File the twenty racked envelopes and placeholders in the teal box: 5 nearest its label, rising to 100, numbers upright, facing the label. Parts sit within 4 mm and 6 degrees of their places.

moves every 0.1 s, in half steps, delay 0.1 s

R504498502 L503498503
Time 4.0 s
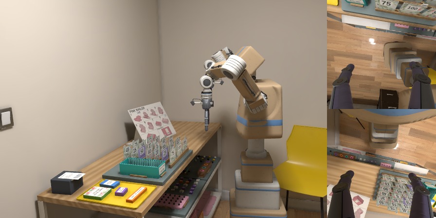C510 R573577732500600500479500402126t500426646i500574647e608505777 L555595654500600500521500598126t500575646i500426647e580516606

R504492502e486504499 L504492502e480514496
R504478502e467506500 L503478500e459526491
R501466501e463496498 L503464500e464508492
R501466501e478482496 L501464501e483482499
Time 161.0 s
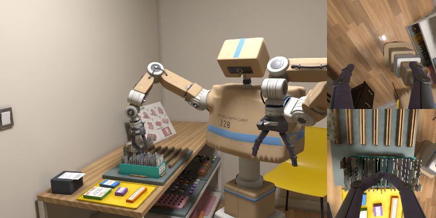C510 R464626652512598513591494460000t500496645i500507645e488522673 L587588499500600500437500578126t500575646i500426647e638516482

R503502500
hold
hold
R501496501t500517490i500473484
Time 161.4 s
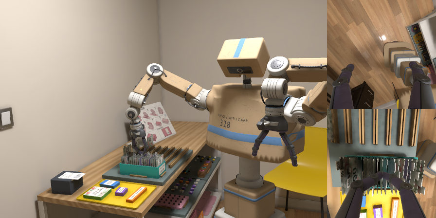C510 R464628652512599512592494460000t500496645i500507645e488524673 L587588499500600500437500578126t500575646i500426647e638516482

R501492501t500506497i500490496
R503484500t500499500i500501500
R503476503t500497500i500503500
R505458517t500496500i500505500
R507448537t500491500i500507500
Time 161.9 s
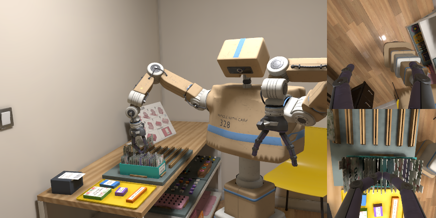C510 R464626652512599512591494460000t500494645i500509646e489522673 L587588499500600500437500578126t500575646i500426647e638516482

R511460569
R512482594501500499500i500503501
R513496607t500498501
R513498607e531502550
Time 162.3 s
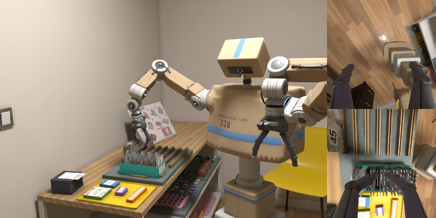C510 R465619665512599512591494460014t500485645i500515646e496519683 L587588499500600500437500578126t500575646i500426647e638516482

R513498610e533498543
R513498610
R513498607
R514498606
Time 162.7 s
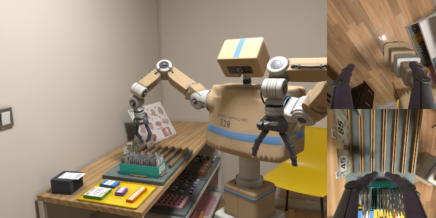C510 R468619687512599512591493460014t500484646i500515647e503520694 L587588499500600500437500578126t500575646i500426647e638516482

R513496607503500500500
R513496610
R514498608
R514498608503500500500
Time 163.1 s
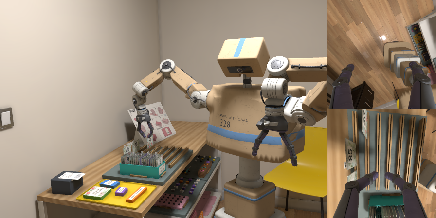C510 R470619709513598512591493460014t500484646i500515647e509520699 L587588499500600500437500578126t500575646i500426647e638516482

R514498608
R514496608
R514496606501500499500
R512500603
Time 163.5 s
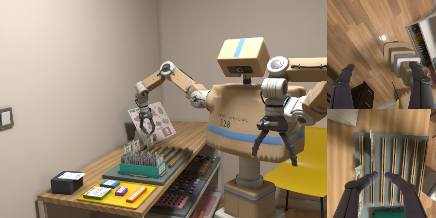C510 R473620731513598512591493460014t500484646i500515647e510523702 L587588499500600500437500578126t500575646i500426647e638516482

R512510603
R512520594
R508532560
R506540527
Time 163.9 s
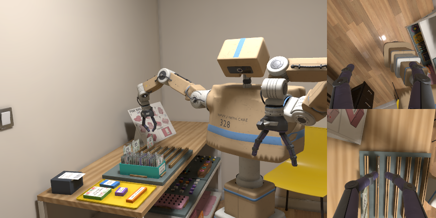C510 R475622752514598512591492460014t500484646i500515647e505533704 L587588499500600500437500578126t500575646i500426647e638516482

R504534504
R501518499
R501506499
R503500500
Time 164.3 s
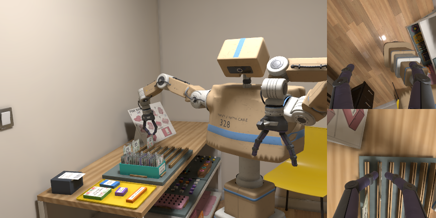C510 R476629755514598512591492460014t500484646i500515647e504539706 L587588499500600500437500578126t500575646i500426647e638516482

hold
hold
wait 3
R503496497
hold
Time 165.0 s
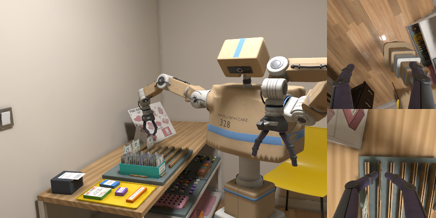C510 R476629755514598512591492460014t500484646i500515647e504539706 L587588499500600500437500578126t500575646i500426647e638516482

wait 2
Rt500506500i500494500
hold
Rt500506500i500494500
Rt500506500i500494500
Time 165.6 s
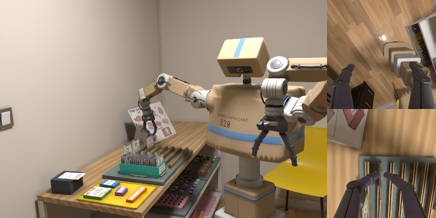C510 R475629755514598512591492460006t500489646i500512647e504539706 L587588499500600500437500578126t500575646i500426647e638516482

Rt500505500i500494500
Rt500507497i500490496
R503496500t500515491i500477486
R503494500t500523485i500466476
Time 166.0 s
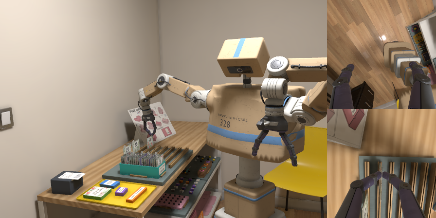C510 R475629755514598512591492460000t500493647i500507648e504539706 L587588499500600500437500578126t500575646i500426647e638516482

R504486499t500524485i500465475
R504470499
R503448497
R502422496
